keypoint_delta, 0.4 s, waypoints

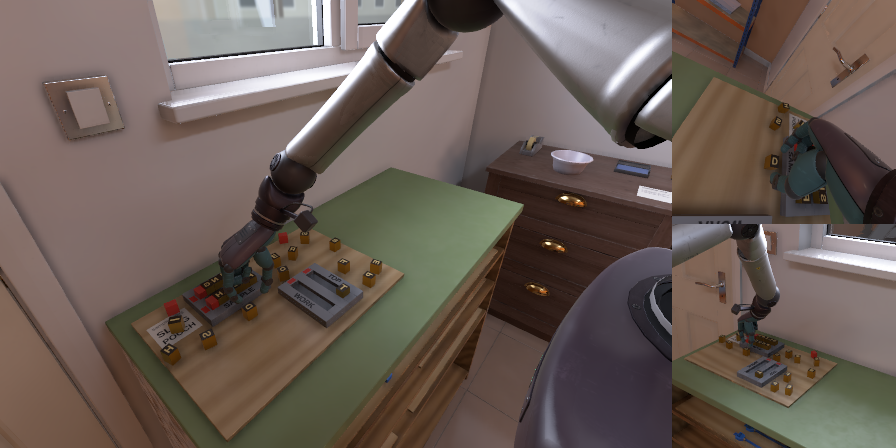R -164 433 470, 1 100 0, -87 1 -50, 20, tips 15 23 124, 15 71 126, 7 44 74, -10 41 65, -21 39 59. Base. Camera 1361, -1 52 85, 100 2 0

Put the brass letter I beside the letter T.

R366504468503501492496501511t500500500i500499500m500500500r500499501l500500500
